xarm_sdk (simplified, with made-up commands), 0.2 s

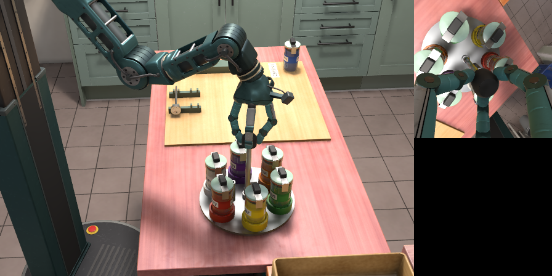R 592 -116 204, 1 -36 -93, -84 -51 19, 30, tips 0 -22 150, 22 13 152, -20 12 151. Base. Camera 721 -1075 962, -19 77 -61, 97 23 -2
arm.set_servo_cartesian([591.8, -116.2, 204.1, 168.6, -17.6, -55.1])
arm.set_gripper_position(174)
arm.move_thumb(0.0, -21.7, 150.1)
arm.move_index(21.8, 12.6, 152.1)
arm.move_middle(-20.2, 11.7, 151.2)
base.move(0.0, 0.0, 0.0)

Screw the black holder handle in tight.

arm.set_servo_cartesian([592.0, -117.0, 205.0, 168.7, -18.1, -63.1])
arm.set_gripper_position(87)
arm.move_thumb(0.0, 1.3, 138.8)
arm.move_index(-13.1, -7.4, 127.1)
arm.move_middle(12.2, -8.0, 128.2)
